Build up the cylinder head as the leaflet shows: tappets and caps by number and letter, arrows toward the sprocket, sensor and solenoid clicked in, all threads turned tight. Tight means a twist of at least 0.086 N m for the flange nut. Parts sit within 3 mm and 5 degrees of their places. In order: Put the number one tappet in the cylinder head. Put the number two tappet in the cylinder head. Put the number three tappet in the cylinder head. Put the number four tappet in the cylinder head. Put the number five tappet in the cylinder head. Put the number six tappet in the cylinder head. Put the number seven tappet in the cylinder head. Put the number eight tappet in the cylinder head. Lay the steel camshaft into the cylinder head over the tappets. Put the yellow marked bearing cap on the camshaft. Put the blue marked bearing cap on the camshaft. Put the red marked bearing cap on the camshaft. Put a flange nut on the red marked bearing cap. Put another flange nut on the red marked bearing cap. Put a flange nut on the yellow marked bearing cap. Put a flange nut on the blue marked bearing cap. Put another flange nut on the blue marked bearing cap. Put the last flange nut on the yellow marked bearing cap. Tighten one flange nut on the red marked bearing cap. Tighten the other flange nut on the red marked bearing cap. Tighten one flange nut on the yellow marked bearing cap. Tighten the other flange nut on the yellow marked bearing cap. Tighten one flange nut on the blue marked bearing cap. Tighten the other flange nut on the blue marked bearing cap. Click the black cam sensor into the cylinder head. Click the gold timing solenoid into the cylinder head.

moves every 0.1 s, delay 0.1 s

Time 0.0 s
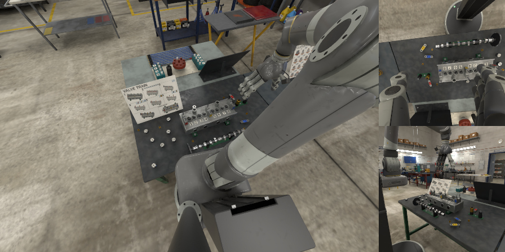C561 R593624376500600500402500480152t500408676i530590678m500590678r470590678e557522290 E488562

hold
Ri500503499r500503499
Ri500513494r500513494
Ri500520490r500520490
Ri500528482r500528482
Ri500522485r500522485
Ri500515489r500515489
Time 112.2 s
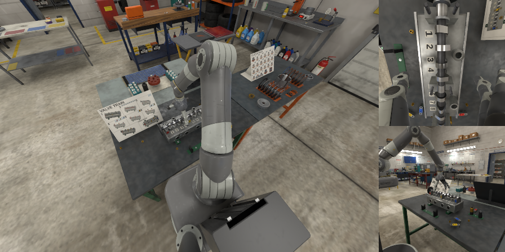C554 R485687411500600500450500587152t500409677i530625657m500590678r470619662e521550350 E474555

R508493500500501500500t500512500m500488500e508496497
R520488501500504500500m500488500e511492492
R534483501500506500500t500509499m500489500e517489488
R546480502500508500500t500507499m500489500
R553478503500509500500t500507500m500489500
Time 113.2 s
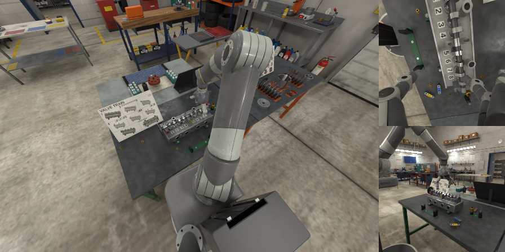C554 R525671413500600500472500596106t500430676i530625657m500559678r470624657e539540337 E474555

R558512503500511499500t500509500m500498500
R554522503500511499500t500499500m500496500
R551530503500511500500t500507500i500497503m500483499r500496503e526520513
R547536503500510500500t500503500i500499500m500499500r500501500
R545540502500509500500t500505499m500503500
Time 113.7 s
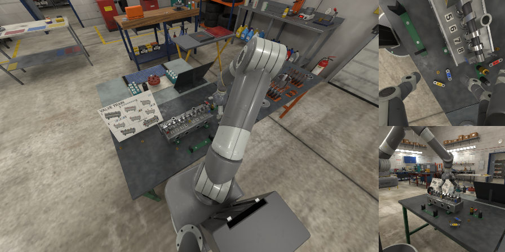C554 R556680415500600500492500600092t500437677i530625657m500552678r470624658e551546340 E474555

R542541502500509499500i500502498
R542542502501510499500m500504500
R541541502501510500500t500501500
R542541502501509499500
R537539503501508499500
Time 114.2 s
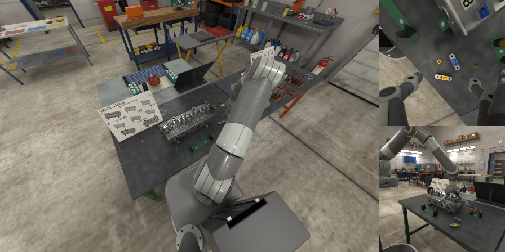C554 R580702416499600499511501599090t500442676i530625656m500555678r470624657e564563349 E474555

R530534502501507499500
R521526501501504499500
R510518500
R503510501501501500500
R500504501
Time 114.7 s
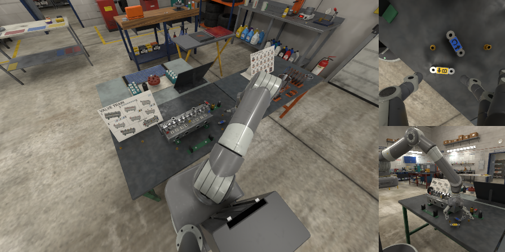C554 R594719416500600499521501598089t500442676i530625656m500555678r470624657e572577354 E474555

hold
hold
hold
hold
R500507500
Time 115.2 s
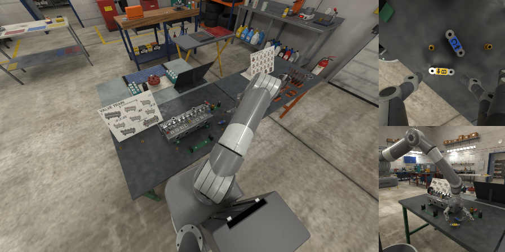C554 R594720417500600500522500598089t500442676i530625656m500555678r470624657e572578354 E474555

R500515500500501500500
R499520500
R500520500
R500517500
R499513500
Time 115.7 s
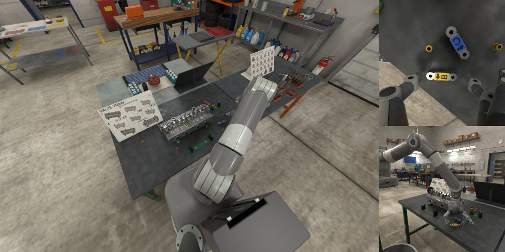C554 R595729417500600500523501597089t500442676i530625656m500555678r470624657e573584356 E474555

R499507500
hold
hold
Rt500504500m500496500
Rt500512495m500489495
Rt500503500i500499501m500495500r500499501
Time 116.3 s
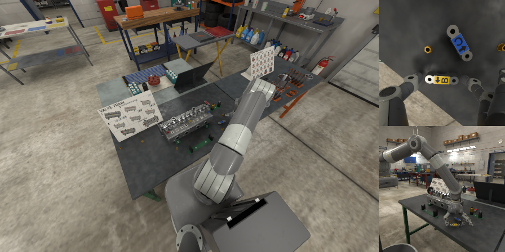C554 R594732417500600500523500597089t500443676i530625656m500554678r470624657e573587357 E474555

Rt500502501m500498501r500501500
Rt500504500m500495499
Rt500511499i500497503m500487497r500496503
Rt500515497i500493506m500481495r500493506
Rt500517497i500493506m500477495r500492507
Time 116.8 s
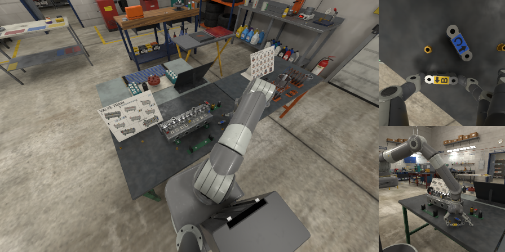C554 R594732417500600500523500597072t500450675i530624658m500546676r470623658e573587357 E474555

Rt500515498i500492506m500479496r500494505
R500498500t500514498i500492506m500481496r500494504
R500492500500501500500t500513498i500492506m500482497r500494504
R499484500t500512498i500492505e500488495
R493478500500505500500i500492505m500483497e495481495
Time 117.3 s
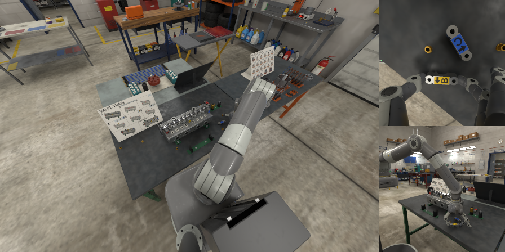C554 R594730417500600500523500597070t500452674i530612667m500545676r470608670e573586357 E474555

R484474499500512500500i500493504r500503498e487476497
R472473500500519500500i500493504e477473500
R463473501500525500500i500494503m500484497e469472502
R459473501499529500500t500511498i500495503r500503498e464471502
R457472500499531500500i500496502e463473501
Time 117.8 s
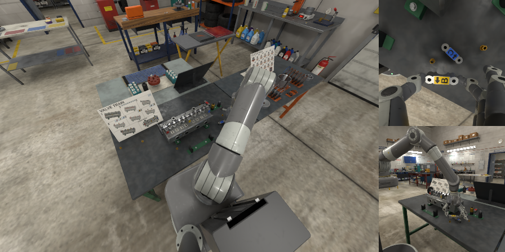C554 R583716417500600501550499587070t500452674i530601673m500545676r470605672e563572355 E474555

R456472500499531500500i500496502
R457472500500530500500i500498501
R457472501500530500500
R457472501499531501500i500499500
R457473500499531501500
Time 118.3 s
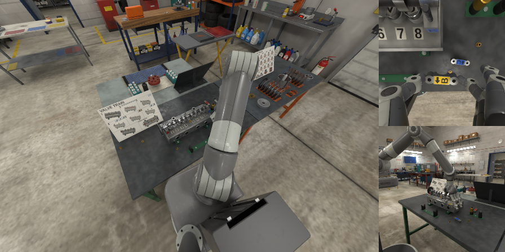C554 R559701417501600501590499544071t500452674i530597676m500545676r470605672e542557354 E474555

R457472500499530500500
R457472500500530500500i500498500m500485498
R456473501500530500500
R456476500499530500500
R455479501499531500500
